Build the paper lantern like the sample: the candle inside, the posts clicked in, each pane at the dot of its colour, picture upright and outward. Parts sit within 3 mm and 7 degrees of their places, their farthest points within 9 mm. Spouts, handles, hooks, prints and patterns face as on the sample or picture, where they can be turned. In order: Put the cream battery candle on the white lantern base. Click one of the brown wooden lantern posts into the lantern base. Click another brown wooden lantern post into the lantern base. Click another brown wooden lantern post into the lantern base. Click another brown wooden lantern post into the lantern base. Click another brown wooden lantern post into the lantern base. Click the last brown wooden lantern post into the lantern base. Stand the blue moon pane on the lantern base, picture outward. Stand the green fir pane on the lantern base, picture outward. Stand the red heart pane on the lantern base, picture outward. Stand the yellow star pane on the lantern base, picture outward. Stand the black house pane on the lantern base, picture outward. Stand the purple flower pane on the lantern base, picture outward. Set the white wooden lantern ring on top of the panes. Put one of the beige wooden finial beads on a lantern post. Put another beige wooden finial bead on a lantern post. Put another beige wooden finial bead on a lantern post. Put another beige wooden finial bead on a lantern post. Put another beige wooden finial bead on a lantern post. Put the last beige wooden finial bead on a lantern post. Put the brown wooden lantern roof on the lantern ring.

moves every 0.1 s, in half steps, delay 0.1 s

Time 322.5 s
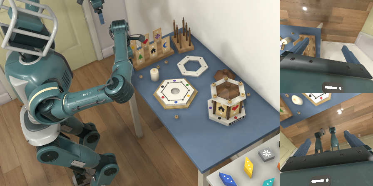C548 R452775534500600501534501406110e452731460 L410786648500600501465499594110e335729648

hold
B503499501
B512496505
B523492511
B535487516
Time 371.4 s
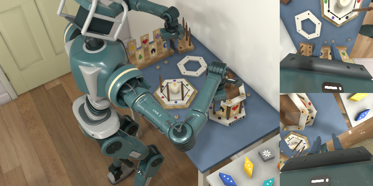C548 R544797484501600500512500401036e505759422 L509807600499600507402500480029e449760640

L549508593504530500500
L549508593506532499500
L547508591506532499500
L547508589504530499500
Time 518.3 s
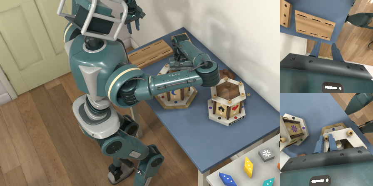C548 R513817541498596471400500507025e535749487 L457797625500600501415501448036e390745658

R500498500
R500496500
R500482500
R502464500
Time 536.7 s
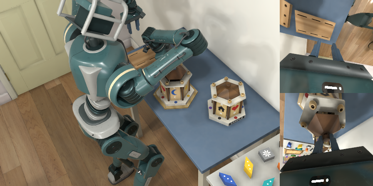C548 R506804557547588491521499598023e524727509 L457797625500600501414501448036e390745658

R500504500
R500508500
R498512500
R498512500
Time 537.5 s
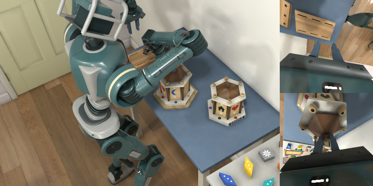C548 R506808557547588491521499598023e525729510 L457797625500600501415501448036e390745657

R500508500
hold
hold
R500502500500500500523
hold
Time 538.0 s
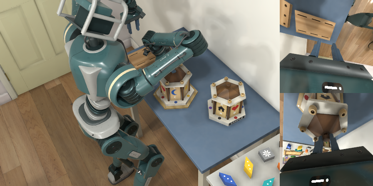C548 R506810557547588491521499598023e525730511 L457797625500600501415501448036e390745657

hold
hold
hold
hold
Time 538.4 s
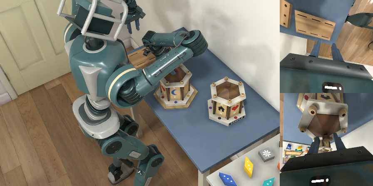C548 R506810557547588491521499598046e525730511 L457797625500600501415501448036e390745657

R500492500
R500480500
R502464498
R505450495
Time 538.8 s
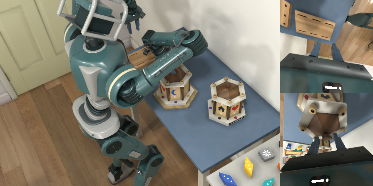C548 R506807557547588491521499598046e525728509 L457797625500600501415501448036e390745657

R510450483500500504500
R518464466501500508500
R529480447501500510524
R539488430502500512500
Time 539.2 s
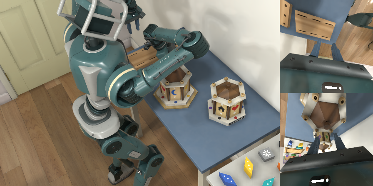C548 R509798552543590492521499598047e527725495 L457797625500600501415501448036e390745658

R544490421502502514500e514514373
R544490419502502516500e505522364
R542490419502500516500e492532368
R544492419502500514500e482540371
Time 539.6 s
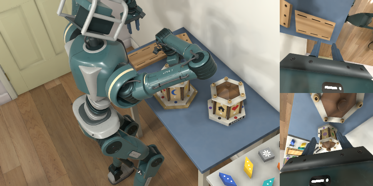C548 R518795534533594493522499598070e528731466 L457797625500600501415501448036e390745657

R542492423502500514500e474544384
R539492430502500514500e470542403
R531492443501500510500
R521494460501500506500
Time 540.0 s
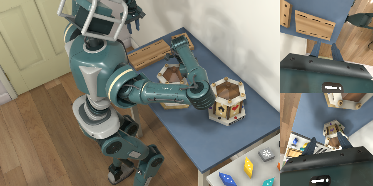C548 R527793518522597496521499598070e521740444 L457797625500600501415501448036e390745657

R513496477500500504500
hold
hold
hold
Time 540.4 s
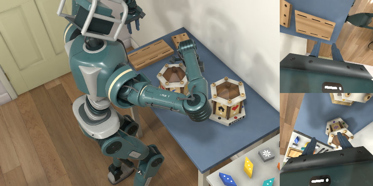C548 R529793514520598496521500598070e520742441 L457797625500600501415501448036e390745657

hold
hold
hold
hold
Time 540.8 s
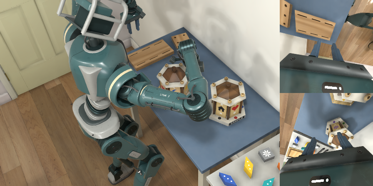C548 R529793514520598496521500598070e520742441 L457797625500600501415501448036e390745657

hold
hold
hold
hold
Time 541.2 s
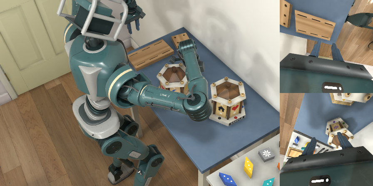C548 R529793514520598496521500598070e520742441 L457797625500600501415501448036e390745657

done
